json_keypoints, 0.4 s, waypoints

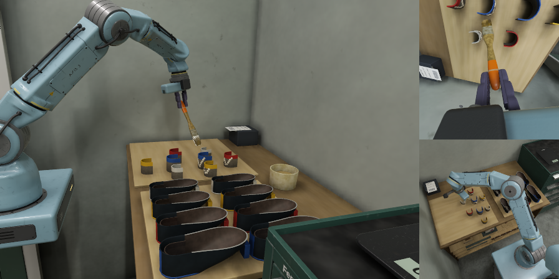R 591 270 236, 16 -4 -99, -92 -36 -14, 16. Camera 357 -820 416, 29 92 -28, 96 -29 3
{"arm": {"points": [571.4, 274.9, 353.9, 607.7, 276.3, 238.1, 574.5, 263.5, 233.1]}}

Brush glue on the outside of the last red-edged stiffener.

{"arm": {"points": [577.9, 263.7, 354.7, 607.0, 263.1, 237.8, 588.7, 255.5, 235.0]}}
